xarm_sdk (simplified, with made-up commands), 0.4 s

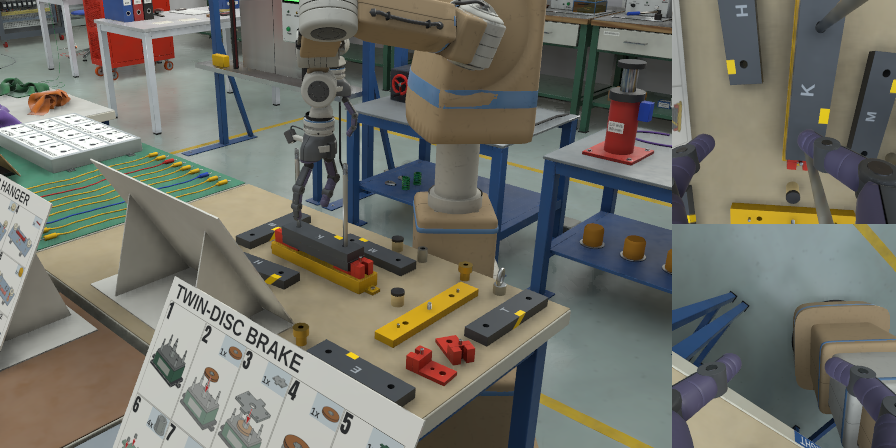R 302 -344 945, 0 0 -100, -100 8 0, 65, tips 0 -41 145, 0 40 146. L 305 245 970, 3 -1 -100, -58 -81 0, 65, tips 0 19 146, 0 -63 147. Base. Camera 202 1570 1510, 5 -91 -40, -100 -5 -1
right.set_servo_cartesian([301.9, -344.0, 945.4, 179.9, 0.2, -94.4])
right.set_gripper_position(436)
right.move_thumb(0.0, -41.3, 145.4)
right.move_index(0.0, 39.9, 146.3)
left.set_servo_cartesian([305.0, 245.4, 970.1, -179.8, -1.7, -35.5])
left.set_gripper_position(438)
left.move_thumb(0.0, 18.8, 146.2)
left.move_index(0.0, -62.8, 146.9)
base.move(0.0, 0.0, 0.0)

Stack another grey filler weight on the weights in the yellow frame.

right.set_servo_cartesian([301.7, -335.8, 920.3, 179.8, 0.0, -126.9])
right.set_gripper_position(443)
right.move_thumb(0.0, -42.2, 145.2)
right.move_index(0.0, 40.2, 146.3)
left.set_servo_cartesian([306.3, 337.8, 958.3, -180.2, 0.0, -23.4])
left.set_gripper_position(436)
left.move_thumb(0.0, 19.3, 146.1)
left.move_index(0.0, -62.7, 147.0)
base.move(0.1, -0.1, 0.0)
